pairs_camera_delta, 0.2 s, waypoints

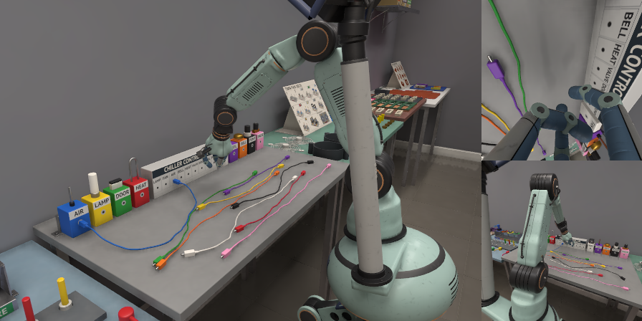R -91 21 1279, -17 69 70, -30 -71 64, 29, tips 0 28 103, 17 10 146, -17 10 147. Base. Camera 1354, 1 -94 -34

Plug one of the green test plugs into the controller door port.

position x=+27 y=-6 z=+19 rotation rx=-0.4 ry=+8.8 rz=+2.8 grip=+1 thumb thumb_x=+0 thumb_y=+0 thumb_z=+0 index index_x=+0 index_y=+0 index_z=+0 middle middle_x=+0 middle_y=+0 middle_z=+0 | base forward=+0 left=+0 turn_left=+0.0
